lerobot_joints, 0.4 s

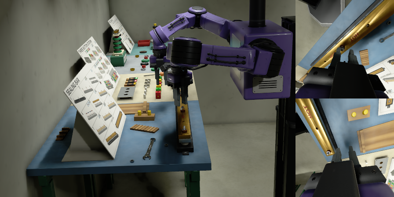R joints 114 55 68 120 -48 -99 7, 431 -192 144, 0 0 -100, 100 -9 0, 26. L joints 104 23 77 118 -54 -93 -114, 354 4 111, 0 0 -100, 82 58 0, 26. Torso joints 709. Base. Camera 400 1592 655, 5 -95 -31, -100 -4 -6
{"right_j1.pos": 114.3, "right_j2.pos": 55.3, "right_j3.pos": 68.5, "right_j4.pos": 119.9, "right_j5.pos": -48.3, "right_j6.pos": -99.0, "right_j7.pos": 7.0, "right_grip.pos": 28, "left_j1.pos": 104.2, "left_j2.pos": 23.1, "left_j3.pos": 77.4, "left_j4.pos": 118.3, "left_j5.pos": -53.9, "left_j6.pos": -93.1, "left_j7.pos": -114.0, "left_grip.pos": 28, "t1.pos": 709.1, "forward.pos": 0.0, "left.pos": 0.0, "turn_left.pos": 0.0}

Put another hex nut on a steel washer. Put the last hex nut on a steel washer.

{"right_j1.pos": 111.3, "right_j2.pos": 39.1, "right_j3.pos": 69.9, "right_j4.pos": 115.3, "right_j5.pos": -49.9, "right_j6.pos": -92.6, "right_j7.pos": 15.0, "right_grip.pos": 28, "left_j1.pos": 104.3, "left_j2.pos": 35.3, "left_j3.pos": 74.9, "left_j4.pos": 117.2, "left_j5.pos": -54.2, "left_j6.pos": -94.4, "left_j7.pos": -113.2, "left_grip.pos": 28, "t1.pos": 708.9, "forward.pos": -0.1, "left.pos": 0.0, "turn_left.pos": 0.0}
